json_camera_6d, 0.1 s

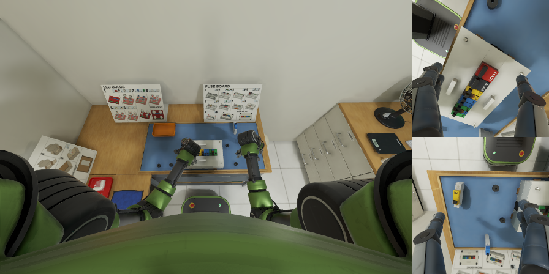R 266 101 900, 0 45 89, -99 11 -6, 126, tips 0 -75 145, 12 74 146, -12 74 146. L -107 102 957, -1 46 89, -44 -80 41, 126, tips 0 75 146, 12 -74 147, -12 -74 147. Base. Head 0 63. Camera 1027, 0 -45 -89
{"right": {"position": [0.266, 0.101, 0.900], "rotation": [0.120, 0.888, -0.443, -0.993, 0.105, -0.057], "gripper": 0.126, "thumb": [0.000, -0.075, 0.145], "index": [0.012, 0.074, 0.146], "middle": [-0.012, 0.074, 0.146]}, "left": {"position": [-0.107, 0.102, 0.957], "rotation": [-0.900, 0.381, -0.211, -0.435, -0.802, 0.409], "gripper": 0.126, "thumb": [0.000, 0.075, 0.146], "index": [0.012, -0.074, 0.147], "middle": [-0.012, -0.074, 0.147]}, "base": [0.000, 0.000, 0.000], "head": [0.001, 1.098]}

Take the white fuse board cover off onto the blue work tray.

{"right": {"position": [0.268, 0.102, 0.900], "rotation": [0.098, 0.887, -0.451, -0.995, 0.087, -0.044], "gripper": 0.126, "thumb": [0.000, -0.076, 0.146], "index": [0.012, 0.074, 0.146], "middle": [-0.012, 0.074, 0.146]}, "left": {"position": [-0.049, 0.090, 0.964], "rotation": [-0.988, 0.134, -0.075, -0.153, -0.879, 0.452], "gripper": 0.126, "thumb": [0.000, 0.075, 0.146], "index": [0.012, -0.074, 0.147], "middle": [-0.012, -0.074, 0.147]}, "base": [0.000, 0.000, 0.000], "head": [0.002, 1.097]}
